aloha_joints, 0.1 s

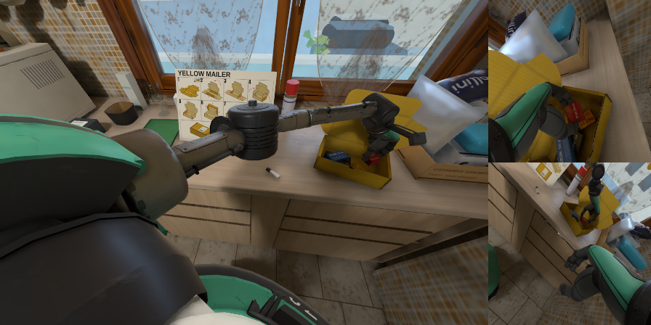R joints 44 116 -56 133 116 -35 -30, 332 -333 150, 0 0 -100, 77 64 0, 34, tips 15 22 125, 24 71 126, 6 71 126, -10 40 67, -22 39 60. L joints 79 -3 -78 40 67 -51 8, 646 -93 91, 1 0 -100, -81 58 -1, 35, tips 14 -23 124, 24 -72 126, 7 -73 125, -10 -43 56, -22 -42 51. Torso joints 343. Base. Head 34 46. Camera 83 44 499, 55 39 -74, 56 -83 -2
[1.378, -0.049, -1.355, 0.697, 1.168, -0.888, 0.133, 0.37, 0.014, -0.023, 0.124, 0.024, -0.072, 0.126, 0.007, -0.073, 0.125, -0.010, -0.043, 0.056, -0.022, -0.042, 0.051, 0.770, 2.026, -0.974, 2.315, 2.025, -0.615, -0.529, 0.35, 0.015, 0.022, 0.125, 0.024, 0.071, 0.126, 0.006, 0.071, 0.126, -0.010, 0.040, 0.067, -0.022, 0.039, 0.060, 0.343, 0.000, 0.000, 0.000, 0.595, 0.805]

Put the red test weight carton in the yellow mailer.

[1.358, -0.067, -1.429, 0.643, 1.225, -0.815, 0.113, 0.21, 0.016, -0.039, 0.120, 0.023, -0.066, 0.124, 0.006, -0.065, 0.123, -0.011, -0.043, 0.056, -0.022, -0.042, 0.051, 0.770, 2.025, -0.974, 2.314, 2.025, -0.615, -0.530, 0.35, 0.015, 0.022, 0.125, 0.024, 0.071, 0.126, 0.006, 0.071, 0.126, -0.010, 0.039, 0.067, -0.021, 0.039, 0.060, 0.344, 0.000, 0.000, 0.000, 0.594, 0.805]
